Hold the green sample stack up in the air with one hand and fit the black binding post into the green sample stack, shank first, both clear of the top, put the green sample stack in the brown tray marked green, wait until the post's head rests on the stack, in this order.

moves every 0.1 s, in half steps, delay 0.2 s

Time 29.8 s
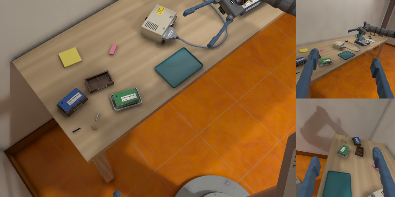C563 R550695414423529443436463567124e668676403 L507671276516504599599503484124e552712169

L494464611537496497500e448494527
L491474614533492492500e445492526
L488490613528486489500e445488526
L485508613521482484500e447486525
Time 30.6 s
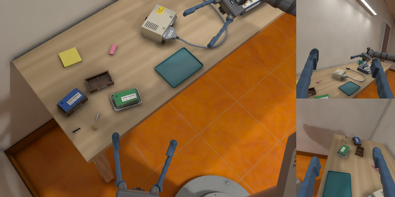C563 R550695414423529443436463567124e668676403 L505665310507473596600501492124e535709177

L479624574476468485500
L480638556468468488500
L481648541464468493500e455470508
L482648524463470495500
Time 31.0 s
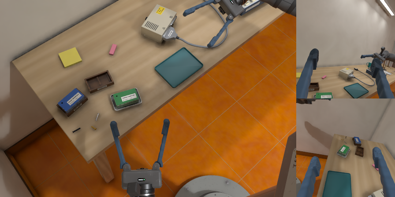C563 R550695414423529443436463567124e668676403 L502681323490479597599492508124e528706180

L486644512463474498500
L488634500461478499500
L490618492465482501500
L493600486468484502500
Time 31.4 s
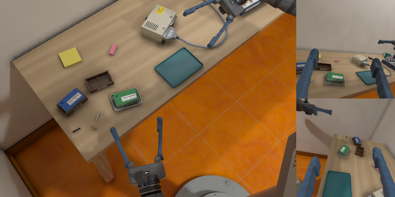C563 R550695414423529443436463567124e668676403 L499703328475497597596492525124e524703182

L495578484475488502500
L497554488482492502500e484484501
L497530492
L498514497
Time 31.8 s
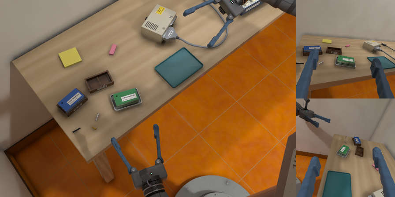C563 R550695414423529443436463567124e668676403 L498718326467512594594498534124e521700182

hold
hold
hold
R490504492501500497460 L501500502499500498494
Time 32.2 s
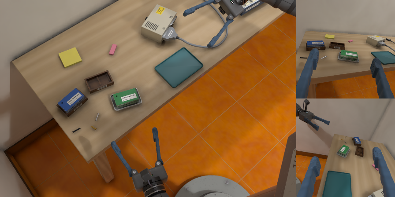C563 R550695414423529443436463567124e668676403 L497721325466515593594499535124e520700182

R477510484501502494460
R452522467501504490460 L501502504496500498500
R427534450503506486460 L502504506494500499500
R401546433502508482460 L502504511492500498500
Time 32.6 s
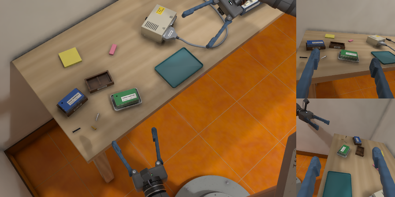C563 R547696412423531444436464568103e667676403 L498721325466516593594499535118e519699182

R383554421505510478460 L502506513491500497500
R374558413505512475460 L502506518488500496500
R370560411505512475460e401528520 L503510519487502494500
R369560409505512475469 L504510521484502494500
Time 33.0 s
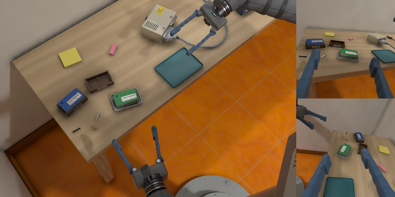C563 R531704400425540447435470570047e658676407 L498722327466520592594499535118e516697185

R366560409505512475500 L503510522482502495500
R365560407504512473500 L503510522481502493500
R363560408504512473500 L505510523481502493500
R363560408504512473500 L505510523481502493500
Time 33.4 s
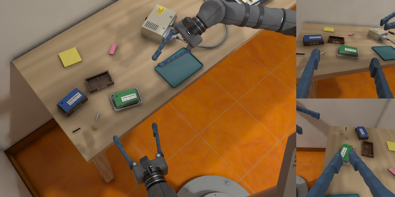C563 R510713386429551452435478573016e640683408 L498723331467528590594500535118e510693190

R363560408505512475500 L505512523481502493500
R365560407507512474500e338538454 L504512524481500493500
R365560407507512474500 L503512522481500493500
R366560406506512472500 L503510522481500493500
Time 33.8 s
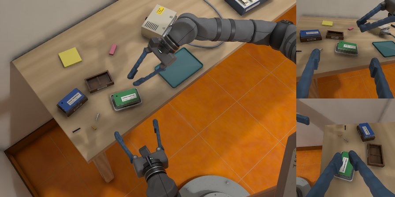C563 R490723372434561456436486576016e616690404 L499725334469538587594500534118e504688196

R366560406506512472500 L504510521482502495500
R367562408506512472500 L505508518483502497500
R367560408507512474500 L505508516485502495500
R376558414505512475500 L503506512488502496500
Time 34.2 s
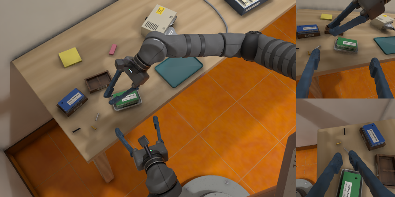C563 R469732358442571461439493579016e590692393 L500726338470547583594500534118e500684203

R389550422505510478500 L502504511491500497500
R415540441505508482500 L501504509493500497500
R441528457504506488500
R466516474
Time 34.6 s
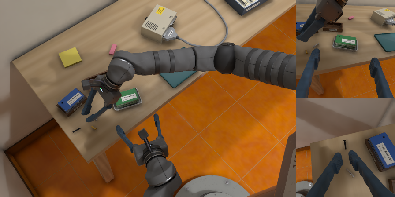C563 R451740346450579465442499582016e567688378 L500727340471552581594500533118e498681207

hold
hold
hold
hold
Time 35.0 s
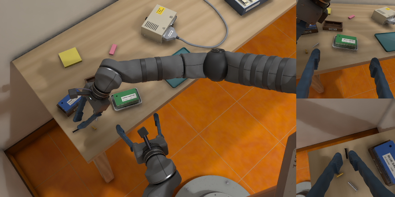C563 R447742342451581467444500583016e562686372 L500727340472553580594500533118e498681208

hold
R491506494
R482514488
R467524479500498500500
R456532474
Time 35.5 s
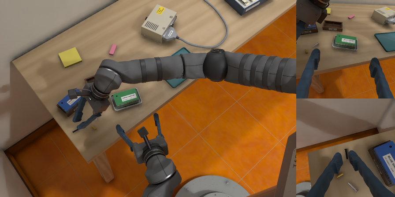C563 R446743342451581467444500583016e561686371 L500727340472553580594500533118e498681208

R455530472
R464528474
R476522485
R487518492
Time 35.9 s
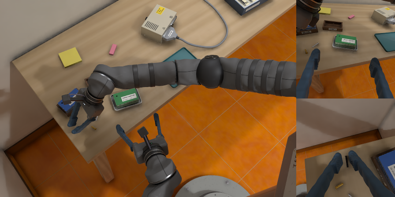C563 R440747338452581466443500582016e554682361 L500727340472553580594500533118e498681208

R496516498
R499512498
R500512500
R500510500
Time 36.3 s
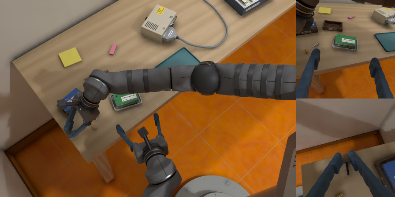C563 R438750337452581466443500582016e552682357 L500727340472553580594500533118e498681208

R500508500
R500508500
hold
R500506500
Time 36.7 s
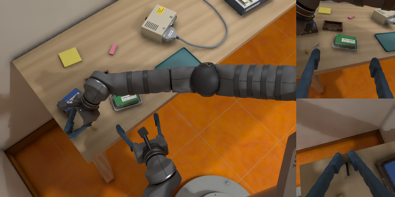C563 R438751337451581467443500582016e552682357 L500727340472553580594500533118e498681208

hold
R500506500500500500493
hold
hold
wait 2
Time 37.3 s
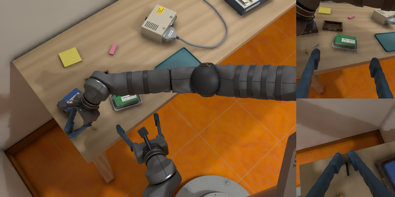C563 R438752336452581466443500582008e551682356 L500727340472553580594500533118e498681208

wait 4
R501502502
R501500502
R501496502
R501494502
R500488500
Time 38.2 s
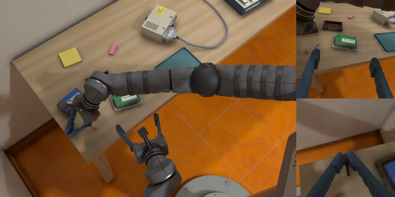C563 R438752337451581467443500582008e552682357 L500727340472553580594500533118e498681208

R502480506
R507470514
R516462532
R526460547
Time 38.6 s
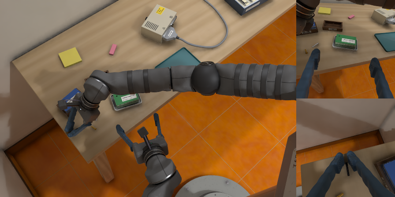C563 R438749337451581467443500582008e552682359 L500727340472553580594500533118e498681208

R536462570e542510571 L499500506
R546468585499502498500e551512577 L496502512
R551474596500504500500e558514577 L490506525
R554480604500508500500 L486510538
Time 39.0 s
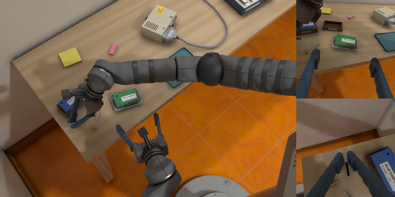C563 R443743346451581467443500583008e558683369 L500727340472553580594500533118e498681208

R555488605500512500500 L481512551
R555496605499514498500 L480514561
R555500602499514498500 L476514566
R554502601500514500500 L476516569
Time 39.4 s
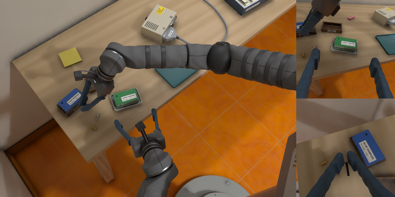C563 R451741362449581470448499586008e568685381 L497729347472553580594500533118e497681215

R550508594500512500500 L476516569
R544512586500510500500 L477516568
R537516571 L479514562
R529518555 L480512556
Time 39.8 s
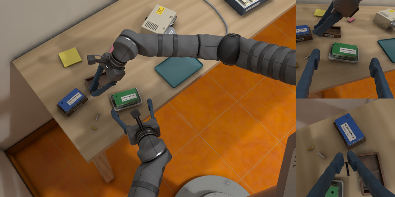C563 R459742377448581474454499589008e577686389 L494732358472553580594500533118e498681225

R522514541 L485510543500498500500
R515512526 L489506531
L494504516
L496502508
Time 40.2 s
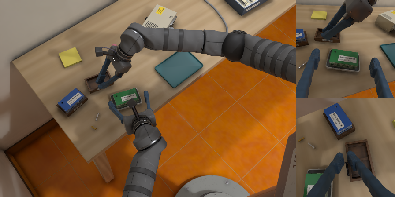C563 R463744385447581474455500589008e581686392 L491733366471553580594500534118e499681233

hold
hold
hold
R500502500500504500500
R500504500500508500500
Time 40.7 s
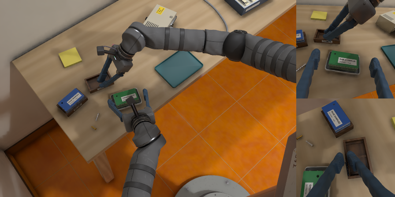C563 R464744386447581474455500589008e581686392 L491734367471553580594500534118e499681234

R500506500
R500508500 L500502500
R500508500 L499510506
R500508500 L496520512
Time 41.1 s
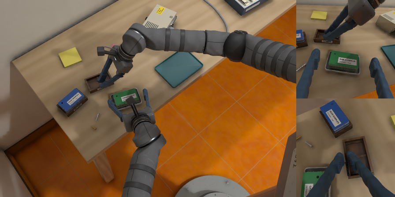C563 R464745386447581476458500591008e582687392 L491734367471553580594500534118e499681234

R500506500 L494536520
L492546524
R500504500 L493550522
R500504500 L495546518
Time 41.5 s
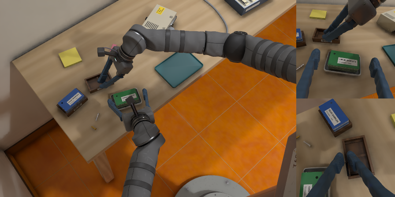C563 R464746386447581476458500591008e582687392 L490738369471553580594500534118e500683236

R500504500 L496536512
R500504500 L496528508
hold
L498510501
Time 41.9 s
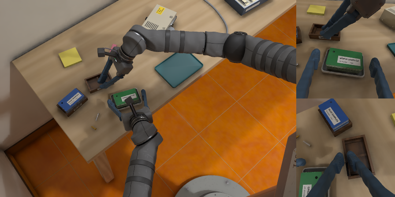C563 R464747386447581476458500591008e582688391 L489744372471553580594500534118e503686239

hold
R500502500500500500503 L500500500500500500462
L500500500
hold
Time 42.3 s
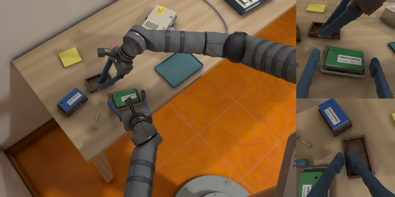C563 R464747386447581476458500591008e582688391 L489746372471553580594500534118e503687240

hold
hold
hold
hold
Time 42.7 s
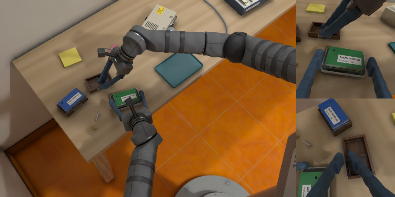C563 R464747386447581476458500591011e582688391 L489746372471553580594500534089e503687240

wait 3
R500500500501500497506
R500500500503500493500
R500502500507500486500
R501504502510500479500
R504508502514500470500
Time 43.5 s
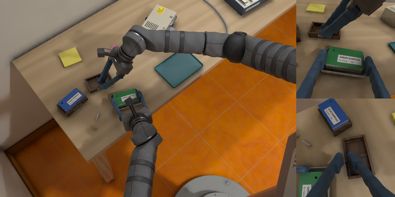C563 R464747386448582476458500591011e580686391 L489746372471553580594500534089e503687240

R504506502516498466500
R506506501518498462500
R505504504520498461500
R505502504518500462500
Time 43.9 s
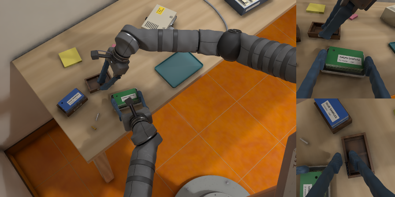C563 R464748386461590482458500591017e571680388 L489746372471553580594500534089e503687240

R505500504516500466500
R505500504513500472500
R504500502510500482500
R503500501507500488500
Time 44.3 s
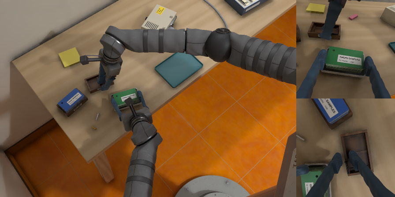C563 R465749386479597490457500590017e559672380 L489746372471553580594500534089e503687240

hold
hold
hold
hold
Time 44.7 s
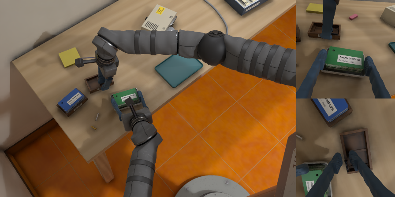C563 R465749386486599493457500590017e556670376 L489746372471553580594500534089e503687240

R500500500500500500483
hold
hold
hold
hold
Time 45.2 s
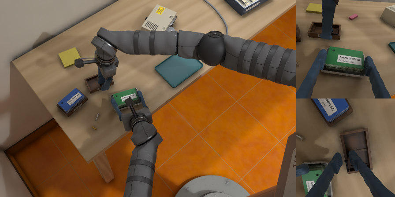C563 R465749386486599494457500590008e556670376 L489746372471553580594500534089e503687240

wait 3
R500496500
R500488500
R502476499498498501500
R504464499496498505500
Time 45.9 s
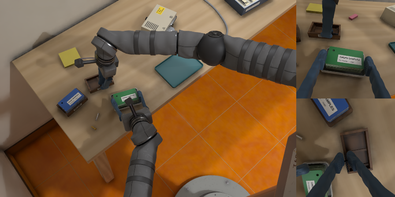C563 R465748386486599494457500590007e556669376 L489746372471553580594500534089e503687240

R508456497488494510500
R514450496480490518500e560518566
R521448491472484526500
R527448490466482532500
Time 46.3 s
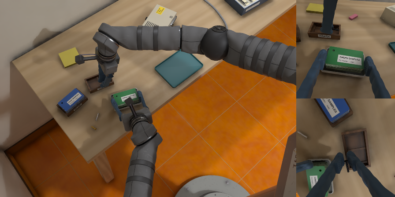C563 R466742386482598489455501589007e561669383 L489746372471553580594500534089e503687240

R529446490462480537500
R531446489461478540500
R533446488460478541500
R533446488460478541500
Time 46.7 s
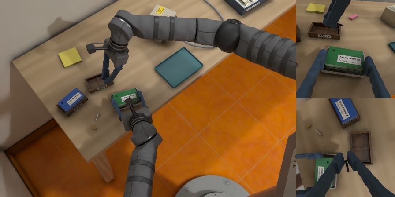C563 R470734384467589470445508583007e575675394 L489746372471553580594500534089e503687240

R534446490460478541500 L500496500
R534444490460478541500 L501492502502502499500
R534444490460478541500 L506476501505504497500
R534444490459478539500 L513458501511508495500
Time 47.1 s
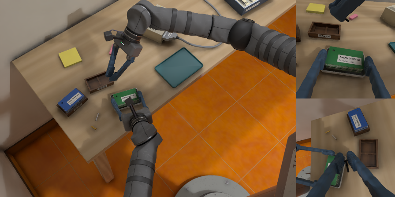C563 R476726382454572448434512574007e587681399 L489745372471553580594500534089e503687240

R534444490459476539500 L519432500516512492500
R534444490459476539500 L524412501521516491500
R535444491460478541500 L524404501522518490500
R536446489460478541500 L524408501522516490500
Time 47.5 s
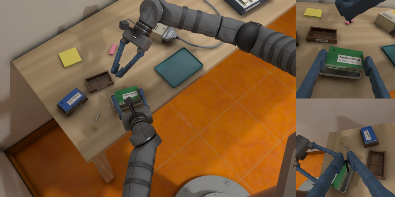C563 R481717381449549429423511563007e593686400 L491737372477548585596494529089e501684236

R532452486462480537500 L520428501519514492500
R525462484467482534500 L516448502513510494500
R513480477473486525500 L507470500508506497500
R502498470482490517500
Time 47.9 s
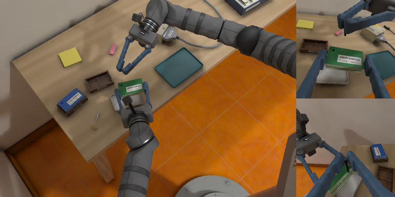C563 R486710379450523416415506552007e594689398 L495725372486540591597488521089e498680232

R494514466489494509500
R487524466
R489522472
R490518481
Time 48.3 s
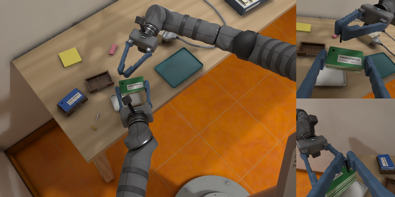C563 R486710374453512413412504548007e591691395 L495723372487538591597487519089e497679231

hold
R497506495
hold
hold
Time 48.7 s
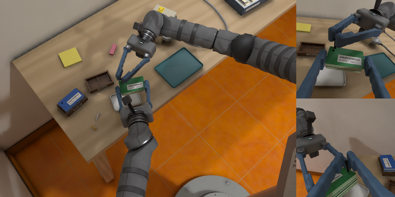C563 R484712372453512413412504548007e590692394 L495723372487538591597487519089e497679231

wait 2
R500502500
R497506499
hold
R497506499
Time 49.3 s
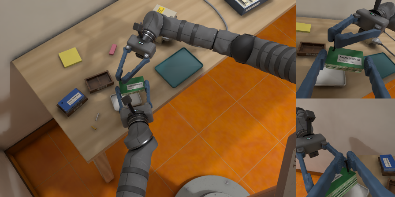C563 R484713372453512413412504548007e590692393 L495723372487538591597487519089e497679231

R500506500
R500506500
R501506502
R500506500
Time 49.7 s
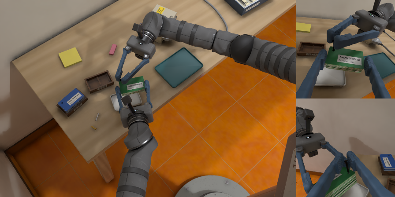C563 R484714372453512413412504548007e589692393 L495723372487538591597487519089e497679231

R501506502
R500506500
R500506500
R500506500
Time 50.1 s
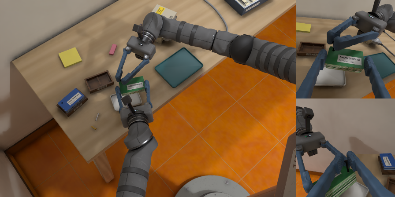C563 R484715372453512413412504548007e589692393 L495723372487538591597487519089e497679231

R501508502
R501510502
R501512502
R501512502
